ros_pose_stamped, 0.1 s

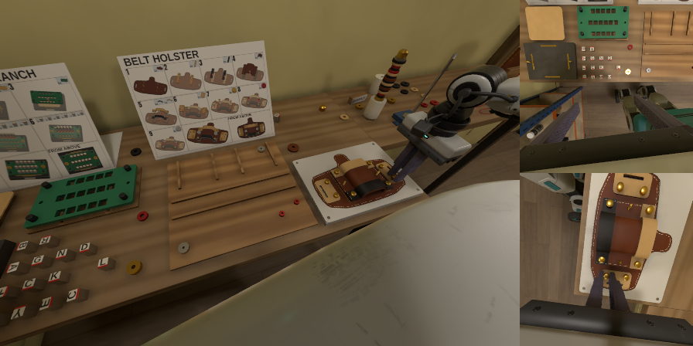R 275 -528 38, 0 0 -100, 99 -13 0, 13. L 300 309 314, 0 0 -100, 0 -100 0, 128. Base. Head -25 52. Camera 138 -32 474, 56 -26 -79, -43 -90 0
right_pose: {position: {x: 0.2752, y: -0.5278, z: 0.0378}, orientation: {x: -0.751, y: -0.660, z: 0.002, w: 0.000}}
right_gripper: {position: 0.0128}
left_pose: {position: {x: 0.2999, y: 0.3094, z: 0.3144}, orientation: {x: 1.000, y: 0.001, z: 0.001, w: 0.000}}
left_gripper: {position: 0.1280}
base: {forward: 0.0000, left: 0.0000, turn_left: 0.000}
head: {pan: -0.443, tilt: 0.905}

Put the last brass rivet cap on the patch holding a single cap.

right_pose: {position: {x: 0.2753, y: -0.5277, z: 0.0335}, orientation: {x: -0.751, y: -0.660, z: 0.000, w: 0.000}}
right_gripper: {position: 0.0000}
base: {forward: 0.0001, left: 0.0000, turn_left: 0.000}
head: {pan: -0.441, tilt: 0.904}
